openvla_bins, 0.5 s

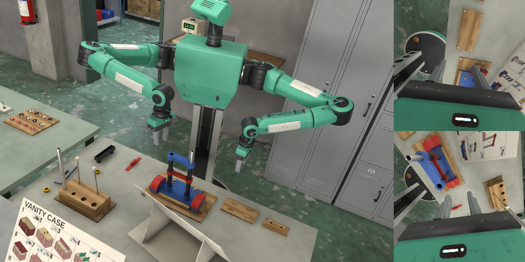R -151 37 1316, -10 83 55, -68 35 -65, 36. L 198 156 1439, -11 82 56, -45 45 -77, 60. Base. Camera 1141, 10 -83 -55

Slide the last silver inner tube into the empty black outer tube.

35 126 122 128 128 128 84 128 128 128 128 128 128 139 128 128 128
